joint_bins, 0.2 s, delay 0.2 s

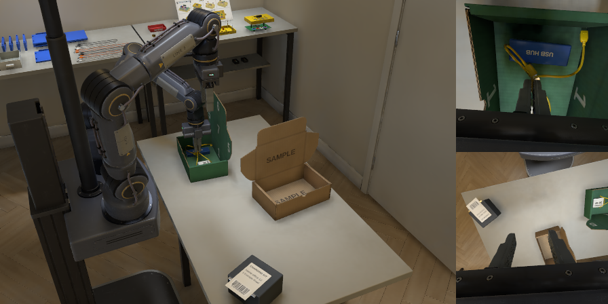R joints -9 -4 14 83 -18 108 27, 319 -225 502, 0 0 -100, 15 99 0, 49. L joints 44 59 55 110 -81 66 -44, 433 217 58, 0 0 -100, 99 -15 0, 3. Torso joints 563. Base. Camera -86 -1297 1085, 33 77 -55, 91 -41 -2

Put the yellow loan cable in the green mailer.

128 128 128 128 128 128 128 113 128 130 127 127 126 128 128 69 128 128 128 128
